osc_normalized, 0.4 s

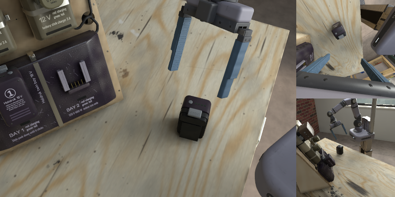R 347 142 1128, -26 48 -84, -96 -8 26, 128. Camera 41 528 1739, 44 -37 -82, -63 -78 1

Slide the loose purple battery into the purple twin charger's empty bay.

[0.123, -0.216, -0.281, 0.240, -0.111, 0.364, -1.00]
